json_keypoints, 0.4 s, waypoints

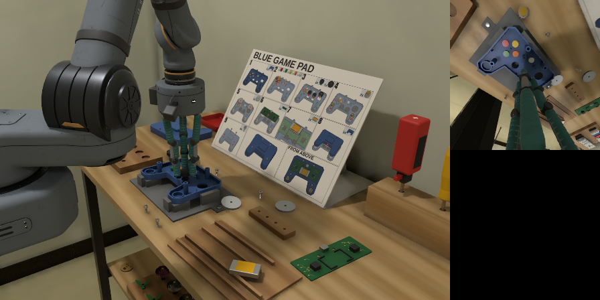R 438 102 65, 1 -1 -100, 100 -2 1, 24. Base. Camera 13 -639 486, 54 74 -41, 81 -59 0
{"arm": {"points": [437.5, 103.1, 184.6, 416.2, 102.6, 64.5, 460.3, 101.6, 64.7]}, "base": [0.0, 0.0, 0.000]}

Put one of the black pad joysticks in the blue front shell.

{"arm": {"points": [439.9, 103.6, 176.4, 420.1, 103.8, 56.4, 459.5, 102.5, 56.4]}}
